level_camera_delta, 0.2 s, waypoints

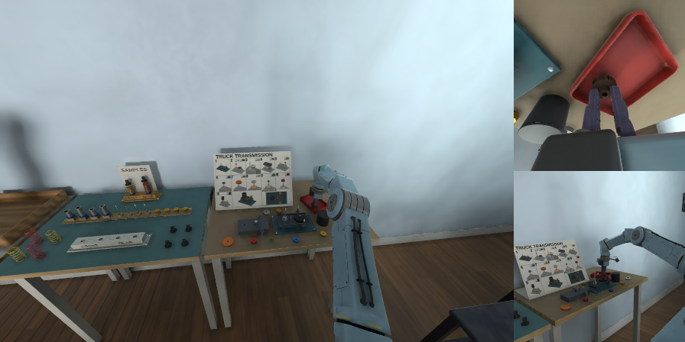R 311 644 761, 1 99 10, 19 -10 98, 15. Camera 1488, 0 51 86, 100 0 0

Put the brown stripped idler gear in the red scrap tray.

R500509500500500500485
